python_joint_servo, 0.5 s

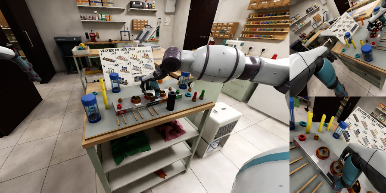R joints -2 93 44 122 73 -64 37, 647 -450 53, -2 -1 -100, 100 2 -2, 34, tips 22 20 142, 23 93 143, 9 56 78. L joints 114 29 -43 95 75 -94 7, 797 49 226, 0 -1 -100, -65 76 -1, 119, tips 21 14 152, 30 -130 154, 6 -130 154. Torso joints 281. Camera 245 -59 392, 64 -56 -52, -66 -75 0
right.servo_j([-0.042, 1.625, 0.762, 2.126, 1.281, -1.111, 0.654])
right.gripper.move(0.034)
right.move_thumb(0.022, 0.020, 0.142)
right.move_index(0.023, 0.093, 0.143)
right.move_middle(0.009, 0.056, 0.078)
left.servo_j([1.988, 0.498, -0.754, 1.650, 1.308, -1.636, 0.115])
left.gripper.move(0.119)
left.move_thumb(0.021, 0.014, 0.152)
left.move_index(0.030, -0.130, 0.154)
left.move_middle(0.006, -0.130, 0.154)
torso.move(0.281)

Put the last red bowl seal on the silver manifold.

right.servo_j([-0.039, 1.627, 0.763, 2.124, 1.287, -1.115, 0.653])
right.gripper.move(0.037)
right.move_thumb(0.022, 0.019, 0.144)
right.move_index(0.022, 0.097, 0.146)
left.servo_j([1.988, 0.498, -0.754, 1.649, 1.307, -1.636, 0.115])
